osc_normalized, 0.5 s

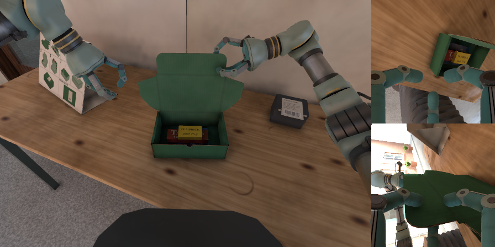R 634 -74 258, -1 94 -34, -40 -32 -86, 36, tips 0 -26 132, 22 13 133, -22 13 133. L 543 230 213, 5 -40 -91, 72 -62 31, 36, tips 0 27 133, 22 -13 133, -22 -13 133. Base. Head 2 45. Camera 109 4 521, 71 2 -71, 3 -100 0

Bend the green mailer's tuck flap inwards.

[-0.011, -0.006, -0.008, -0.057, -0.735, 0.184, 0.49, 0.000, 0.000, 0.000, 0.000, 0.000, 0.000, 0.000, 0.000, 0.000, 0.258, -0.076, -0.024, -0.073, -0.056, -0.206, 0.49, 0.000, 0.000, 0.000, 0.000, 0.000, 0.000, 0.000, 0.000, 0.000, 0.000, 0.000, 0.000, 0.000, 0.000]
